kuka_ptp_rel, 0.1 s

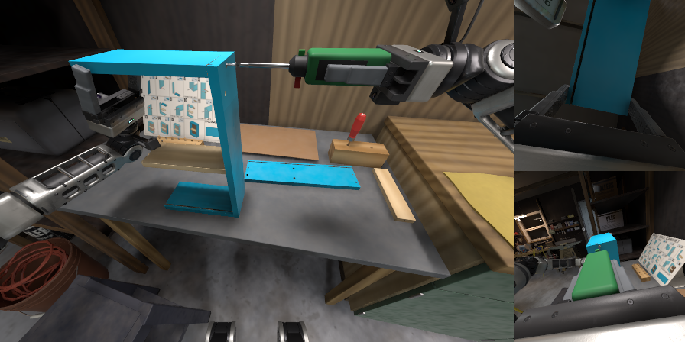R joints 54 60 -34 113 144 -48 129, 417 -114 392, 13 99 0, 99 -13 1, 42. L joints 49 50 -55 80 43 87 75, 475 263 382, -5 -39 92, 99 -13 0, 105. Torso joints 385. Base. Head 0 44. Camera 122 0 461, 72 0 -70, 0 -100 0

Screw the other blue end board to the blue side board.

R: PTP_REL {A1 0.09, A2 -0.08, A3 -0.09, A4 0.01, A5 -0.10, A6 0.07, A7 0.09}
R: GRIP(31.5)
L: GRIP(94.5)
